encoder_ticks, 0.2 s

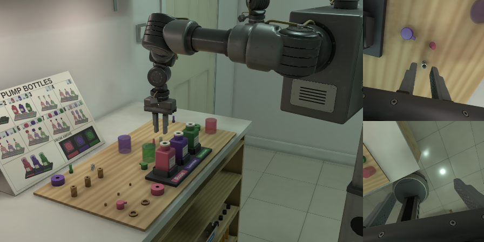R joints 130 40 -122 111 -75 26 156, 489 -312 298, 0 0 -100, 0 -100 0, 110. L joints 94 12 -120 73 -64 12 78, 599 159 61, -1 0 -100, 96 26 -1, 26. Torso joints 804. Base. Camera -285 1118 595, 59 -72 -36, -77 -63 0
3530,2497,660,3309,1193,2349,3825,110,3119,2185,688,2881,1323,2188,2937,26,804,0,0,2048

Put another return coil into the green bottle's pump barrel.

3529,2497,660,3309,1193,2349,3825,110,3112,2176,685,2862,1328,2188,2930,26,804,0,0,2048
